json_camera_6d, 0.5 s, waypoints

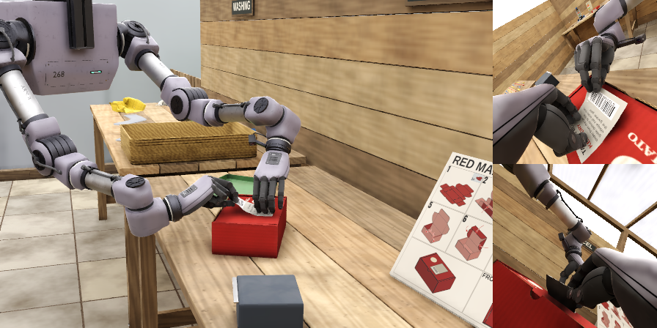R -38 90 1419, 84 34 43, 40 -92 -5, 0, tips 15 42 124, 21 53 125, 5 53 125, -12 43 56, -28 40 50. L 44 104 1432, -2 98 21, 32 -19 93, 24, tips 18 -27 124, 22 -65 125, 5 -67 125, -13 -68 122, -33 -69 109. Base. Camera 523, 1 -97 -23
{"right": {"position": [-0.038, 0.090, 1.419], "rotation": [-0.381, -0.212, 0.900, 0.396, -0.917, -0.048], "gripper": 0.000, "thumb": [0.015, 0.042, 0.124], "index": [0.021, 0.053, 0.125], "middle": [0.005, 0.053, 0.125], "ring": [-0.012, 0.043, 0.056], "little": [-0.028, 0.040, 0.050]}, "left": {"position": [0.044, 0.104, 1.432], "rotation": [-0.947, -0.081, 0.312, 0.322, -0.192, 0.927], "gripper": 0.024, "thumb": [0.018, -0.027, 0.124], "index": [0.022, -0.065, 0.125], "middle": [0.005, -0.067, 0.125], "ring": [-0.013, -0.068, 0.122], "little": [-0.033, -0.069, 0.109]}, "base": [0.000, 0.000, 0.000]}

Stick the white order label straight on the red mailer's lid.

{"right": {"position": [-0.039, 0.090, 1.419], "rotation": [-0.381, -0.212, 0.900, 0.397, -0.917, -0.048], "gripper": 0.000, "thumb": [0.015, 0.040, 0.124], "index": [0.021, 0.055, 0.125], "middle": [0.005, 0.055, 0.125], "ring": [-0.012, 0.043, 0.056], "little": [-0.028, 0.040, 0.050]}, "left": {"position": [0.041, 0.114, 1.435], "rotation": [-0.946, -0.084, 0.314, 0.324, -0.178, 0.929], "gripper": 0.026, "thumb": [0.012, -0.027, 0.125], "index": [0.022, -0.068, 0.125], "middle": [0.005, -0.068, 0.126], "ring": [-0.013, -0.067, 0.122], "little": [-0.032, -0.068, 0.109]}, "base": [0.000, 0.000, 0.000]}
